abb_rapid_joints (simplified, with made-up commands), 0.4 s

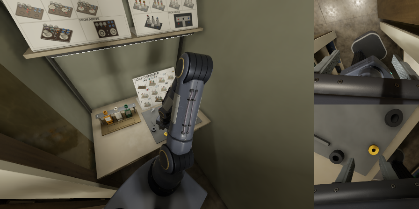R joints 24 19 -15 136 -39 17 71, 251 -357 83, 0 0 -100, -96 -29 0, 50. L joints 6 -33 -12 112 -26 94 35, 168 385 390, 0 0 -100, 82 -57 0, 110. Torso joints 587. Base. Head -45 48. Camera 25 -56 779, 47 -47 -75, -71 -70 0
T_ROB_R: MoveAbsJ [24.5,18.5,-15.5,135.8,-38.6,16.9,71.0], v10, fine, tool0;
T_ROB_R: g_MoveTo 50.3;
T_ROB_L: MoveAbsJ [5.8,-33.3,-12.2,111.9,-25.7,94.4,35.4], v10, fine, tool0;
T_ROB_L: g_MoveTo 110.0;
Set_torso [587.2];
Set_base [0.0,0.0,0.0];
Set_head [-45.4,48.3];

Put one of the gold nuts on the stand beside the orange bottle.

T_ROB_R: MoveAbsJ [28.0,18.2,-16.7,137.1,-40.5,14.9,66.6], v60, fine, tool0;
Set_base [0.0,-0.1,0.0];
